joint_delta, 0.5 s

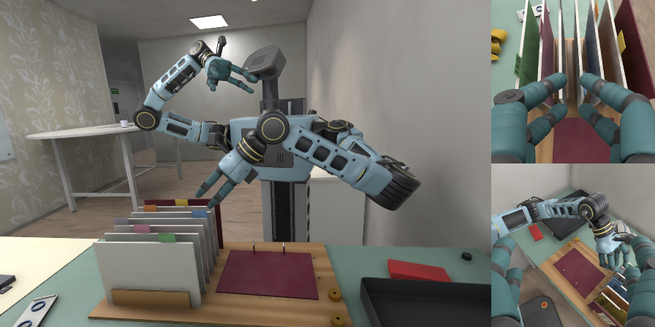R joints 116 47 -40 125 -66 80 -55, 270 -33 501, 43 74 -51, 88 -46 7, 112, tips 19 -66 131, 19 66 131, -19 66 131, -19 -66 131. L joints 68 33 -50 110 -95 76 -96, 475 -14 236, 20 -68 -71, -96 -28 0, 12, tips 19 14 131, 19 -14 131, -19 -14 131, -19 14 131. Torso joints 626. Base. Camera 896 298 438, -87 -43 -24, -43 90 -6

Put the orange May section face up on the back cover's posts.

R552424473460465493526500 L543375422462403489617501t500500501i500499500m500499500r500501500 B500500500
